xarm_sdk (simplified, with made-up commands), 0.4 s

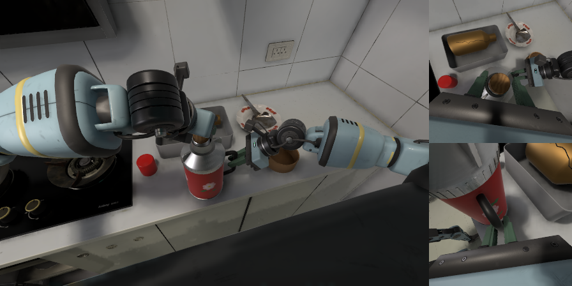R 455 -174 101, 26 66 -70, 93 -36 0, 14. L 454 -77 286, 50 -38 -78, -60 -80 1, 53. Base. Head -16 49. Camera 125 -21 610, 63 -18 -76, -27 -96 0
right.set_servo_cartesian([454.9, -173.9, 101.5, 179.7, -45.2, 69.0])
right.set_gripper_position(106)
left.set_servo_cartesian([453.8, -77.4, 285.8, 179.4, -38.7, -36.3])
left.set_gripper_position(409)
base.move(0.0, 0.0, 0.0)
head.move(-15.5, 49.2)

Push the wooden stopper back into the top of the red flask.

right.set_servo_cartesian([455.0, -173.9, 101.7, 179.1, -45.2, 69.4])
right.set_gripper_position(3)
left.set_servo_cartesian([450.2, -74.8, 302.6, 179.5, -38.7, -36.3])
base.move(0.1, -0.1, 0.0)
